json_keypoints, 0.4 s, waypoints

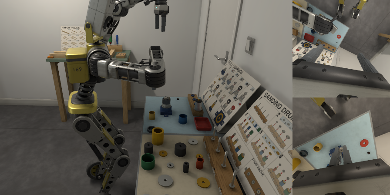R 350 -141 133, 0 0 -100, 46 89 0, 12. L 401 -47 452, 0 0 -100, 0 100 0, 110. Base. Camera 38 -1248 613, 21 88 -43, 97 -23 0
{"right": {"points": [349.7, -140.3, 253.0, 342.4, -154.8, 133.1, 356.9, -126.5, 133.0]}, "left": {"points": [401.1, -46.8, 572.3, 401.2, 18.0, 452.2, 401.3, -112.0, 452.4]}, "base": [0.0, 0.0, 0.000]}

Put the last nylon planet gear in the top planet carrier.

{"right": {"points": [371.1, -166.6, 250.8, 363.8, -173.4, 130.8, 378.6, -160.0, 130.8]}, "left": {"points": [401.1, -46.9, 572.2, 401.2, 18.0, 452.2, 401.2, -112.0, 452.3]}, "base": [0.1, 0.0, 0.000]}
